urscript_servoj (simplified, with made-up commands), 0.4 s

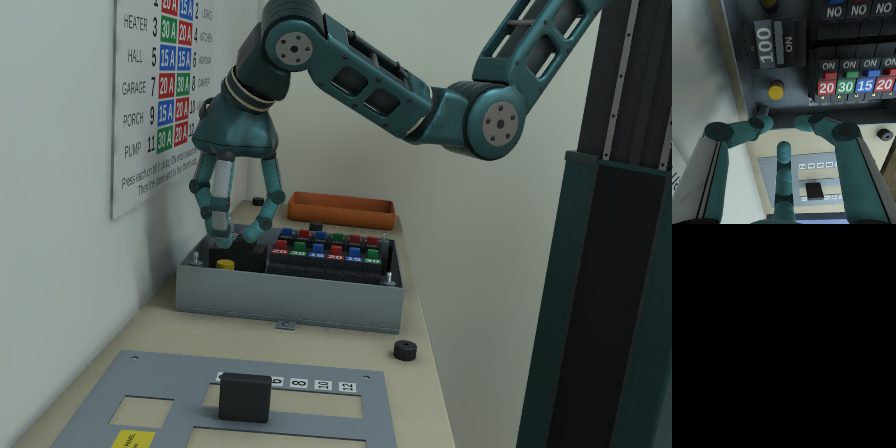R joints 12 25 90 -34 -92 -127, 520 -162 101, 0 0 -100, -29 96 0, 32, tips 0 -24 152, 21 12 153, -21 12 152. Torso joints 763. Base. Camera 901 513 300, -61 -76 -23, -79 60 10
servoj([0.2177, 0.4394, 1.5645, -0.5989, -1.6034, -2.2243])
rq_move(201)
set_thumb([0.000, -0.024, 0.152])
set_index([0.021, 0.012, 0.153])
set_middle([-0.021, 0.012, 0.152])
set_torso([0.763])
set_base([0.000, 0.000, 0.0000])

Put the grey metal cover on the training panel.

servoj([0.0076, 0.5269, 1.4133, -0.6581, -1.6501, -2.0580])
rq_move(200)
set_index([0.022, 0.013, 0.152])
set_middle([-0.022, 0.012, 0.152])
set_base([0.000, 0.000, 0.0001])
